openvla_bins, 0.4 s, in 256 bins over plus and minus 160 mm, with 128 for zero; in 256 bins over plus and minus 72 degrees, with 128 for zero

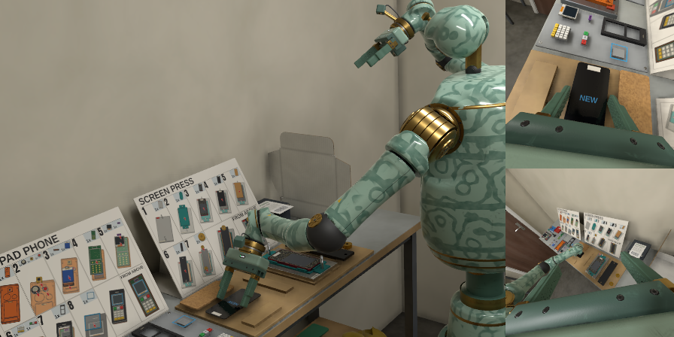R 315 -297 1893, -75 66 -2, -13 -12 98, 110. L -51 333 1733, -35 91 -23, -77 -13 63, 70. Base. Camera 1705, -8 -95 -29

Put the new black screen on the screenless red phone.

128 128 128 128 128 128 255 127 118 125 128 128 128 144 128 128 128
